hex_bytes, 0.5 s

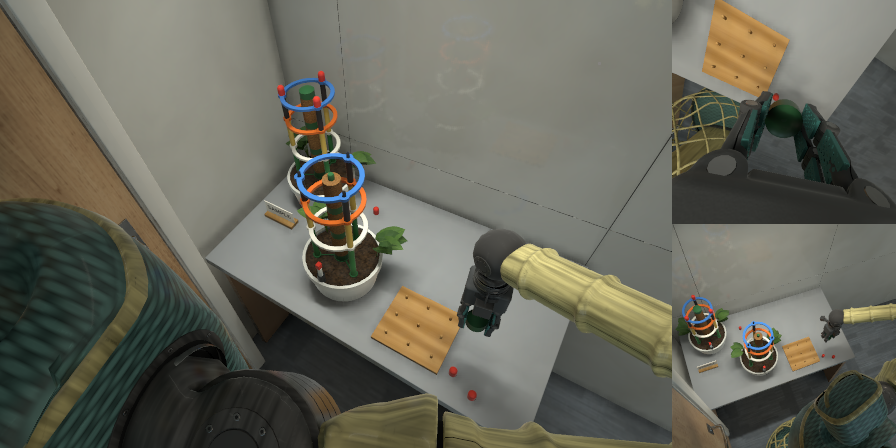R 218 814 395, 0 100 0, 91 0 -41, 40. Base. Camera 1051, -8 77 64, 100 10 0

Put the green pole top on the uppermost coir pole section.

99938244C7F8807803B98800800800
